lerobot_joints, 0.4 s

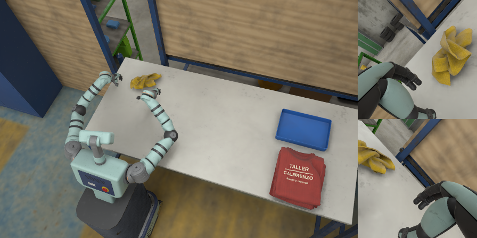R joints 93 40 -37 85 87 -120 88, 658 -110 1051, 8 0 -100, 100 1 8, 47, tips 12 9 105, 18 69 105, 3 69 106. L joints 90 46 -40 63 83 -97 58, 730 231 994, 0 1 -100, -100 -1 0, 47, tips 12 -10 104, 18 -69 105, 3 -70 105. Torso joints 156. Base. Camera -403 -859 2877, 44 25 -86, 35 -93 -9
{"right_j1.pos": 93.0, "right_j2.pos": 40.3, "right_j3.pos": -36.9, "right_j4.pos": 84.9, "right_j5.pos": 87.2, "right_j6.pos": -119.5, "right_j7.pos": 87.7, "right_grip.pos": 59, "right_thumb_x.pos": 12.5, "right_thumb_y.pos": 9.4, "right_thumb_z.pos": 104.7, "right_index_x.pos": 17.6, "right_index_y.pos": 69.2, "right_index_z.pos": 105.2, "right_middle_x.pos": 3.1, "right_middle_y.pos": 69.2, "right_middle_z.pos": 105.6, "left_j1.pos": 90.4, "left_j2.pos": 46.3, "left_j3.pos": -39.7, "left_j4.pos": 62.7, "left_j5.pos": 83.3, "left_j6.pos": -97.2, "left_j7.pos": 58.0, "left_grip.pos": 58, "left_thumb_x.pos": 12.4, "left_thumb_y.pos": -9.7, "left_thumb_z.pos": 104.0, "left_index_x.pos": 17.9, "left_index_y.pos": -69.3, "left_index_z.pos": 105.4, "left_middle_x.pos": 3.3, "left_middle_y.pos": -69.5, "left_middle_z.pos": 105.0, "t1.pos": 156.1, "forward.pos": 0.0, "left.pos": 0.0, "turn_left.pos": 0.0}

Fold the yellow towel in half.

{"right_j1.pos": 93.0, "right_j2.pos": 40.3, "right_j3.pos": -36.9, "right_j4.pos": 84.8, "right_j5.pos": 87.2, "right_j6.pos": -119.5, "right_j7.pos": 87.7, "right_grip.pos": 59, "right_thumb_x.pos": 12.6, "right_thumb_y.pos": 9.6, "right_thumb_z.pos": 104.7, "right_index_x.pos": 17.5, "right_index_y.pos": 68.5, "right_index_z.pos": 105.2, "right_middle_x.pos": 3.1, "right_middle_y.pos": 69.0, "right_middle_z.pos": 105.6, "left_j1.pos": 88.7, "left_j2.pos": 45.9, "left_j3.pos": -38.6, "left_j4.pos": 63.5, "left_j5.pos": 83.7, "left_j6.pos": -93.3, "left_j7.pos": 47.0, "left_grip.pos": 59, "left_thumb_x.pos": 12.6, "left_thumb_y.pos": -10.0, "left_thumb_z.pos": 104.0, "left_index_x.pos": 17.8, "left_index_y.pos": -68.8, "left_index_z.pos": 105.4, "left_middle_x.pos": 3.3, "left_middle_y.pos": -69.3, "left_middle_z.pos": 105.0, "t1.pos": 156.1, "forward.pos": 0.0, "left.pos": 0.1, "turn_left.pos": 0.0}
